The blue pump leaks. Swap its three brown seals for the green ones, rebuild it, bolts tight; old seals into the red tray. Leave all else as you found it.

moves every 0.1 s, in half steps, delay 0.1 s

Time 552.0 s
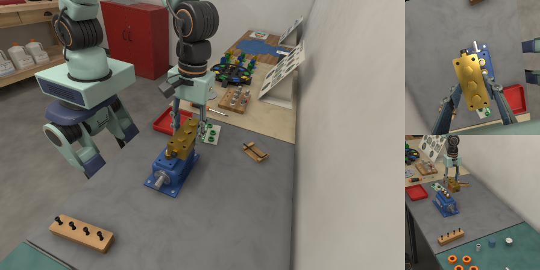C540 R498591359499600501407499537055e442472406

R549536480
R545544483
R543544483
R541546483
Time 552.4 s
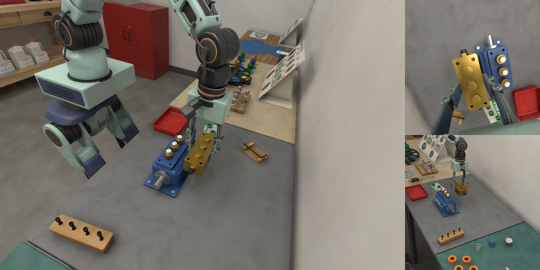C540 R509601354500600501407499537055e453481400

R541544483
R537542485
R531538488
R521528490
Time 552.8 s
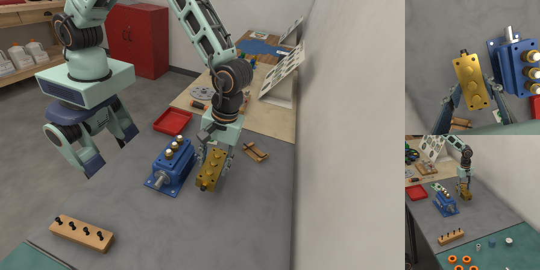C540 R519614350500600500407499537055e462492394

R514516493
R504502498
hold
hold
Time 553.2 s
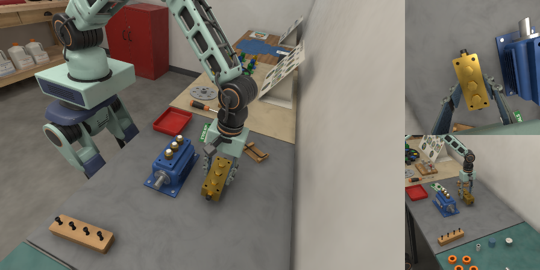C540 R522620349500600500407500537055e465498392

hold
hold
hold
R498486500
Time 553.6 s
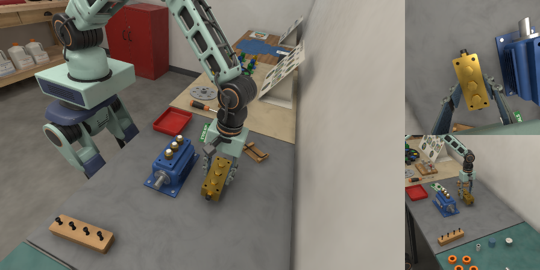C540 R522620349500600500407500537055e465498392

hold
hold
R498488502
hold
